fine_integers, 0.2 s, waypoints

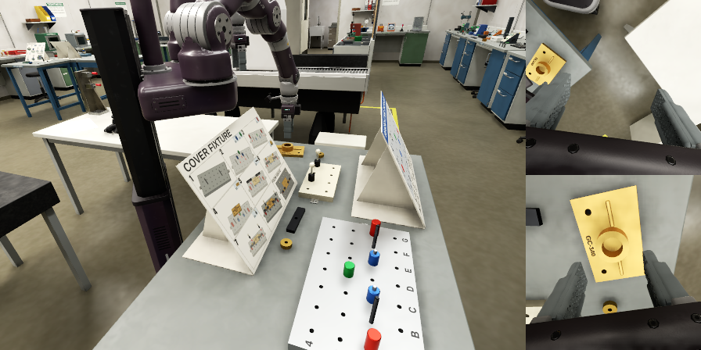R 408 112 91, -1 -1 -100, 53 85 -1, 66. L 277 333 334, -1 0 -100, -1 100 0, 94. Base. Camera -58 -899 521, 28 82 -49, 94 -34 -4
40803,11238,9146,-8584,-30186,209,6611,27703,33293,33362,122,-31308,25,9400,0,0,0

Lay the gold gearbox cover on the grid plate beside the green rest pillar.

40467,11353,4948,-8453,-30223,66,6612,27717,33293,33349,122,-31303,25,9400,-14,-1,6
